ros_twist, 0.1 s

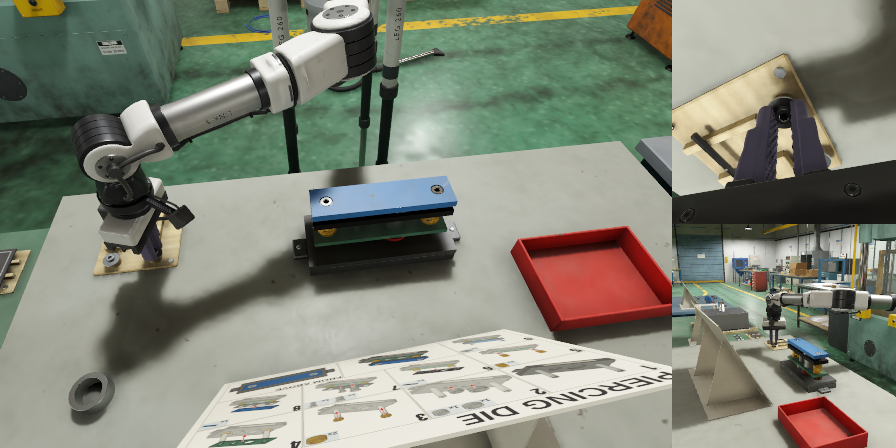R 750 -415 35, -4 -13 -99, 97 -25 0, 12. Base. Camera 1161 -161 568, -61 9 -78, 15 99 -1

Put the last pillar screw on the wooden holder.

twist: {linear: {x: -0.002, y: -0.014, z: -0.012}, angular: {x: 0.37, y: -0.11, z: 0.00}}
gripper: {position: 0.008}
cmd_vel: {linear: {x: 0.000, y: 0.000}, angular: {z: 0.00}}
